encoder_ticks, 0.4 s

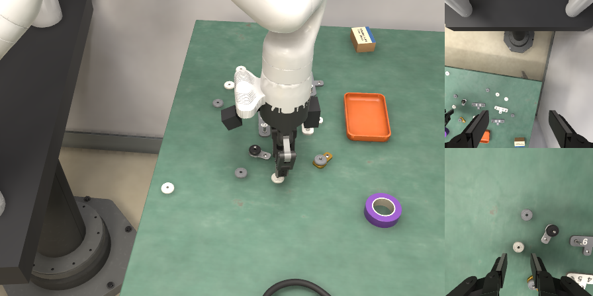R joints 23 53 61 70 -46 81 -146, 640 -372 61, 1 0 -100, -1 100 0, 37. L joints 39 31 0 41 0 108 141, 460 1 323, 0 0 -100, 0 100 0, 85. Camera 543 -953 730, 0 67 -74, 100 -3 -3
2309,2653,2747,2844,1527,2967,388,37,2495,2405,2046,2509,2048,3277,3648,85

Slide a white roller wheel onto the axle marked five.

2311,2654,2748,2849,1530,2966,390,37,2495,2404,2047,2510,2049,3276,3647,85
